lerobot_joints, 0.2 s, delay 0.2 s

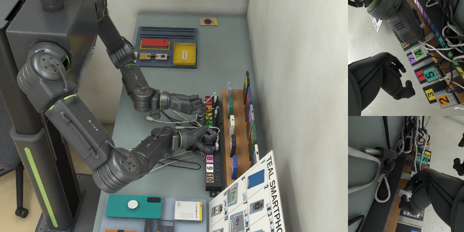R joints 51 34 -102 97 -46 -54 47, 547 -67 50, 89 -25 -37, 34 92 19, 4, tips 13 27 91, 16 48 92, 6 37 54, -9 36 48, -18 35 44. L joints 14 18 -63 109 -65 -67 4, 484 46 139, 79 60 -14, -61 77 -18, 13, tips 14 -22 90, 14 -57 91, 5 -36 62, -8 -34 56, -18 -33 50. Torso joints 791. Base. Camera 492 -991 1109, -7 70 -71, 99 11 0
{"right_j1.pos": 50.9, "right_j2.pos": 33.6, "right_j3.pos": -101.9, "right_j4.pos": 96.5, "right_j5.pos": -46.0, "right_j6.pos": -54.2, "right_j7.pos": 47.2, "right_grip.pos": 4, "right_thumb_x.pos": 13.3, "right_thumb_y.pos": 26.5, "right_thumb_z.pos": 91.4, "right_index_x.pos": 15.9, "right_index_y.pos": 48.2, "right_index_z.pos": 92.0, "right_middle_x.pos": 5.7, "right_middle_y.pos": 37.2, "right_middle_z.pos": 53.8, "right_ring_x.pos": -8.7, "right_ring_y.pos": 36.0, "right_ring_z.pos": 47.6, "right_little_x.pos": -18.3, "right_little_y.pos": 35.0, "right_little_z.pos": 43.5, "left_j1.pos": 13.9, "left_j2.pos": 18.0, "left_j3.pos": -63.1, "left_j4.pos": 109.0, "left_j5.pos": -65.5, "left_j6.pos": -67.0, "left_j7.pos": 3.7, "left_grip.pos": 16, "left_thumb_x.pos": 14.2, "left_thumb_y.pos": -21.6, "left_thumb_z.pos": 90.2, "left_index_x.pos": 14.3, "left_index_y.pos": -57.3, "left_index_z.pos": 91.5, "left_middle_x.pos": 5.5, "left_middle_y.pos": -36.4, "left_middle_z.pos": 62.5, "left_ring_x.pos": -8.5, "left_ring_y.pos": -33.8, "left_ring_z.pos": 55.6, "left_little_x.pos": -18.0, "left_little_y.pos": -33.2, "left_little_z.pos": 50.2, "t1.pos": 790.8, "forward.pos": 0.0, "left.pos": 0.0, "turn_left.pos": 0.0}

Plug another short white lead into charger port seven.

{"right_j1.pos": 51.5, "right_j2.pos": 34.6, "right_j3.pos": -101.7, "right_j4.pos": 98.3, "right_j5.pos": -44.9, "right_j6.pos": -54.3, "right_j7.pos": 46.0, "right_grip.pos": 0, "right_thumb_x.pos": 15.0, "right_thumb_y.pos": 34.7, "right_thumb_z.pos": 87.7, "right_index_x.pos": 16.8, "right_index_y.pos": 40.6, "right_index_z.pos": 88.4, "right_middle_x.pos": 5.7, "right_middle_y.pos": 38.2, "right_middle_z.pos": 53.1, "right_ring_x.pos": -8.8, "right_ring_y.pos": 36.0, "right_ring_z.pos": 47.3, "right_little_x.pos": -18.0, "right_little_y.pos": 35.1, "right_little_z.pos": 43.5, "left_j1.pos": 13.7, "left_j2.pos": 18.9, "left_j3.pos": -62.8, "left_j4.pos": 109.8, "left_j5.pos": -65.2, "left_j6.pos": -66.9, "left_j7.pos": 3.6, "left_grip.pos": 16, "left_thumb_x.pos": 13.7, "left_thumb_y.pos": -21.1, "left_thumb_z.pos": 90.5, "left_index_x.pos": 14.5, "left_index_y.pos": -57.6, "left_index_z.pos": 91.5, "left_middle_x.pos": 5.5, "left_middle_y.pos": -37.0, "left_middle_z.pos": 62.4, "left_ring_x.pos": -8.5, "left_ring_y.pos": -33.9, "left_ring_z.pos": 55.9, "left_little_x.pos": -17.2, "left_little_y.pos": -33.3, "left_little_z.pos": 50.2, "t1.pos": 790.6, "forward.pos": -0.1, "left.pos": -0.2, "turn_left.pos": 0.0}
